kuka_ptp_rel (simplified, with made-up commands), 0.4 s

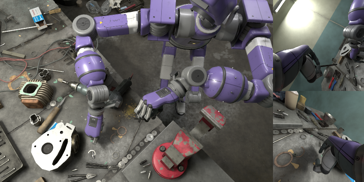R joints 110 85 -88 108 59 -51 47, 517 -422 27, 0 0 -100, 98 -20 0, 12, tips 18 28 107, 18 66 108, 6 43 75, -10 40 66. L joints 128 7 -77 102 -145 53 -142, 529 -234 295, 63 -32 -71, -23 80 -56, 0, tips 17 -37 106, 19 -52 108, 6 -45 63, -10 -43 57. Torso joints 321. Camera 776 -248 1030, -44 -2 -90, -7 100 1

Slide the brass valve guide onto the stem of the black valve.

R: PTP_REL {A1 -0.78, A2 0.04, A3 0.76, A4 3.04, A5 -5.80, A6 -7.14, A7 13.42}
R: GRIP(12.1)
L: GRIP(0.1)
